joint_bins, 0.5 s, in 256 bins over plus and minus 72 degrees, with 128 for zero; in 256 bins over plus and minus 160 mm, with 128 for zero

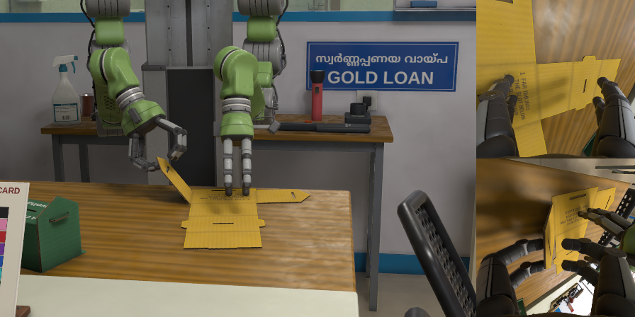R joints -10 -11 33 106 164 123 74, 486 -15 76, 34 51 -79, 0 84 54, 21, tips 19 -21 130, 18 16 129, -18 16 129, -18 -22 130. L joints -11 -11 48 85 38 -122 -129, 549 128 46, 40 0 -92, 92 0 40, 126, tips 18 74 147, 18 -74 147, -18 -74 147, -18 74 147. Torso joints 617. Base. Camera 1882 119 442, -97 1 -25, 1 100 -1

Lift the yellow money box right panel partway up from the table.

128 130 129 125 126 133 125 51 128 128 129 128 129 129 128 129 129 128 129 128 128 128 128 128 128 128 128 255 128 128 128 128 128 128 128 128 128 128 128 128 128 128 128 128
